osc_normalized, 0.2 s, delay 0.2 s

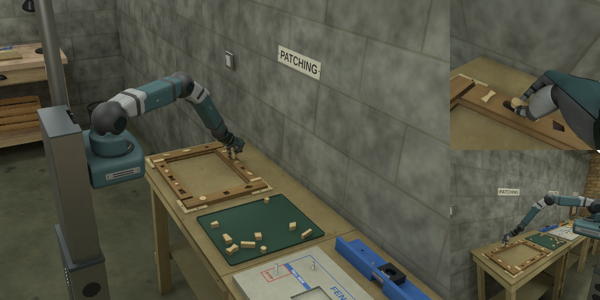R 702 327 55, 4 42 -91, 100 -9 0, 5, tips 15 32 125, 15 61 126, 6 44 68. Base. Camera -255 -1377 1073, 42 78 -46, 88 -47 0

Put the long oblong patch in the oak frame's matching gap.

[0.003, 0.043, -0.026, 0.008, 0.001, 0.001, 1.00, 0.000, 0.000, 0.000, 0.000, 0.000, 0.000, 0.000, 0.000, 0.000, 0.000, 0.000, 0.000]
